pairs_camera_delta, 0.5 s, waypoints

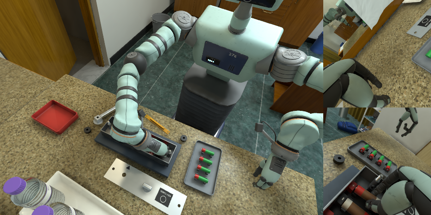R -7 163 626, 1 45 89, 90 38 -20, 1, tips 13 29 104, 13 49 105, 5 37 56. L 295 225 535, -8 62 78, 42 -69 59, 9, tips 13 -24 105, 13 -55 105, 5 -37 63. Base. Camera 646, 8 -61 -79

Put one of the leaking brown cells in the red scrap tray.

R: position x=+1 y=-12 z=-15 rotation rx=+0.0 ry=+0.0 rz=-0.1 grip=-1 thumb thumb_x=+2 thumb_y=+13 thumb_z=-5 index index_x=+3 index_y=-15 index_z=-6 middle middle_x=+0 middle_y=+1 middle_z=-3 | L: position x=+0 y=+0 z=+0 grip=+1 thumb thumb_x=+0 thumb_y=+1 thumb_z=+0 index index_x=+0 index_y=+0 index_z=+0 middle middle_x=+0 middle_y=+0 middle_z=+0 | base forward=+0 left=+0 turn_left=+0.0
